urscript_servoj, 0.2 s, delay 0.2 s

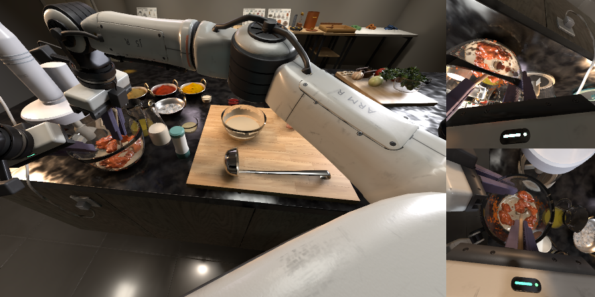R joints 103 -10 -93 47 -78 78 0, 568 131 110, 18 23 -96, 84 -54 3, 10. L joints 77 59 -73 109 63 -65 58, 592 246 63, 61 -16 -78, -2 97 -22, 11. Torso joints 354. Base. Head -22 47. Camera 144 -30 403, 63 -26 -73, -38 -93 0
servoj([1.8057, -0.1758, -1.6289, 0.8166, -1.3609, 1.3670, -0.0050]) # right
rq_move(234) # right
servoj([1.3457, 1.0299, -1.2738, 1.8996, 1.1009, -1.1419, 1.0074]) # left
rq_move(233) # left
set_torso([0.354])
set_base([0.000, 0.000, 0.0000])
set_head([-0.3844, 0.8209])

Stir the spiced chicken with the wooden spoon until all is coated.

servoj([1.8583, -0.1735, -1.6292, 0.7814, -1.3323, 1.5036, -0.0332]) # right
rq_move(252) # right
servoj([1.3375, 1.0369, -1.2737, 1.9008, 1.1151, -1.1282, 0.9990]) # left
rq_move(255) # left
set_base([0.000, 0.000, -0.0004])
